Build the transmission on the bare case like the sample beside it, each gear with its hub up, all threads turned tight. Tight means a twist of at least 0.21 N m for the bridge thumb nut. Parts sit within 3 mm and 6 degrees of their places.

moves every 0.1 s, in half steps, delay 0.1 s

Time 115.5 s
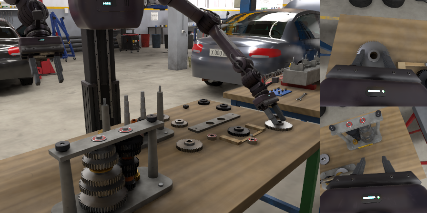C517 R427544445530583452415500447050e337468506 L624607533545573449425500434053e559508618

hold
L499500502
L499500502502500501460
L499500502500500500460
L499500502500500500460
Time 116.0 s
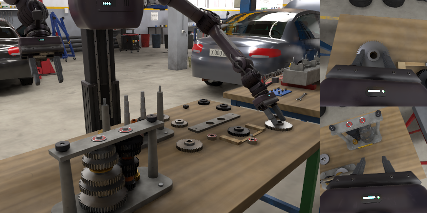C517 R427544445530583452415500447050e337468506 L624607533545573449425500434053e559509617

hold
L499500502500500500460
L499500502500500500490
L499496502500500500490
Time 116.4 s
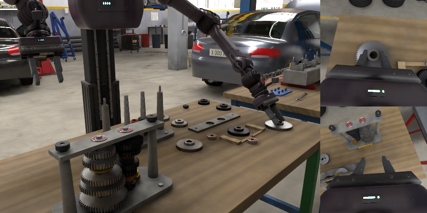C517 R427544445530583452415500447050e337468506 L624607533545573449425500434037e559509617

L493474500500498500490
L479448497
L455430485
L423430480
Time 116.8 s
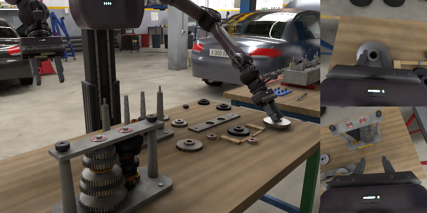C517 R428544445530583452415500447050e337468506 L619600532545574450426500433037e561503623

L403440475498498499500
L403446472
L402452469497498501500
L404452470
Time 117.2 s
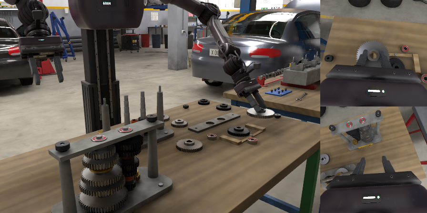C517 R427544445530583452415500447050e337468506 L598590527546574451427500432037e561498628

L403452472497498498500
L402452474497496498500
L400452473
L400454473498498499500
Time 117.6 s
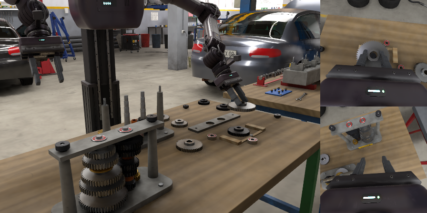C517 R427544445530583452415500447050e337468506 L579582522547573451428500430037e561499629

L403454472498498499500
L403454472
L402454474497498501500
L401456475
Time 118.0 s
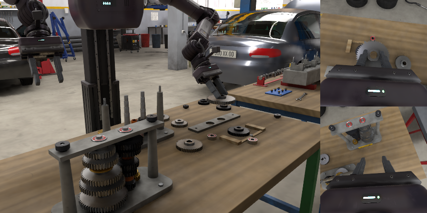C517 R427544445530583452415500447050e337468506 L557573516548573452429500429037e559504625

L401456475498498499500
L401458475
L399462474500498500500
L398468476
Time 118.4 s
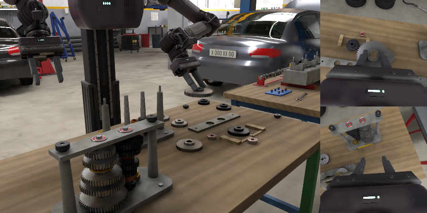C517 R427544445530583452415500447050e337468506 L532564509549573453431500428037e557512608

L398472476497498501500
L398474476
L395478477500498500500e457524404
L395482477500498500500e447524405
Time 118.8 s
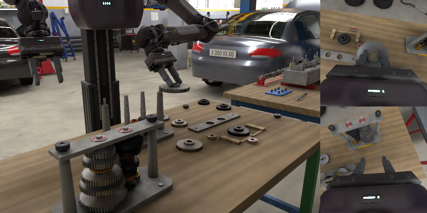C517 R427544445530583452415500447050e337468506 L512559504550573454432500427037e553516593

L396486475498498499500
L398490476
L397492478497498501500
L400494480
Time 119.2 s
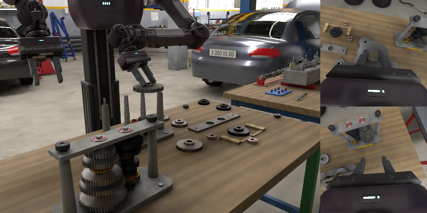C517 R427544445530583452415500447050e337468506 L486558497551573455434500425037e536522569

L419494484
L443494489500500500500
L474494496
L493494503
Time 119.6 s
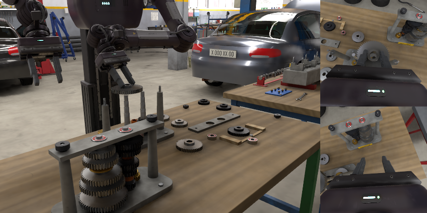C517 R426544445530583452415500447050e337468505 L473558494552573455434500425037e525523562

hold
hold
L498514503
L498532503
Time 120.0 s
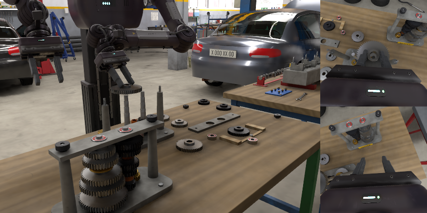C517 R427544445530582452415500447050e337468505 L473559494551573455434500425037e524523562

L498544503
L500548504
L501548505
L501548505
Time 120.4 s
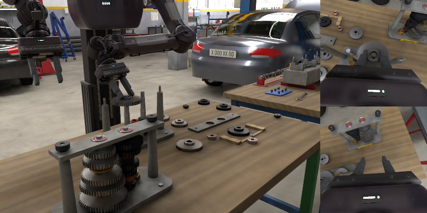C517 R427544445530583452415500447050e337468505 L473571494551573455434500425037e524524562

L500548504
L498548503
L498548503
L500546504
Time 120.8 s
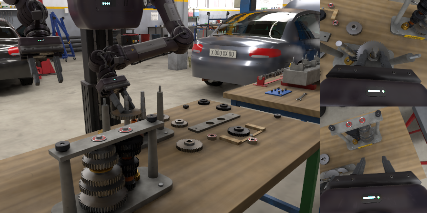C517 R427544445530583452415500447050e337468505 L473582494551573455434500425037e523525562

L500534504
L501524503
L502522504
L501518505
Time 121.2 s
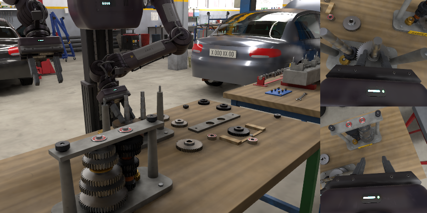C517 R427544445530583452415500447050e337468505 L473591494551573455434500425037e520526562

L501508505
hold
hold
L502498504500498500516
hold
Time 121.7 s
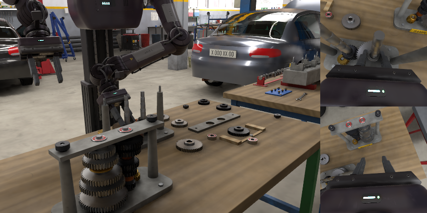C517 R427544445530583452415500447050e337468505 L473592494551573455434500425037e520526562

hold
hold
hold
hold
